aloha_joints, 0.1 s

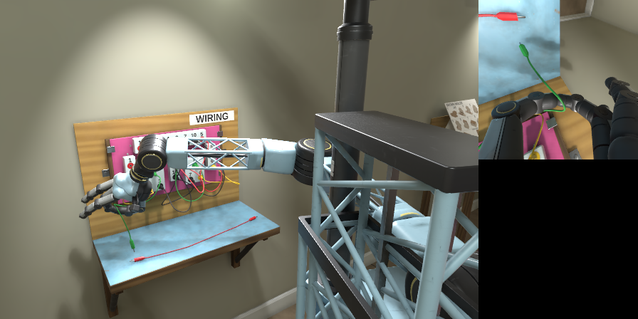R joints -93 81 94 85 -103 61 -9, -622 635 883, -52 34 -78, -85 -30 44, 0, tips 0 -12 157, 30 94 176, 0 5 159, -30 95 176. Torso joints 334. Base. Camera -368 -366 1342, 14 95 -29, 99 -15 -1
[-1.622, 1.405, 1.635, 1.488, -1.796, 1.073, -0.154, 0.00, 0.000, -0.012, 0.157, 0.030, 0.094, 0.176, 0.000, 0.005, 0.159, -0.030, 0.095, 0.176, 0.334, 0.000, 0.000, 0.000]

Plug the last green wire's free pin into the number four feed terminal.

[-1.635, 1.413, 1.620, 1.472, -1.817, 1.060, -0.137, 0.00, 0.000, 0.002, 0.149, 0.030, 0.095, 0.176, 0.000, -0.018, 0.143, -0.030, 0.095, 0.177, 0.334, 0.000, 0.000, 0.000]
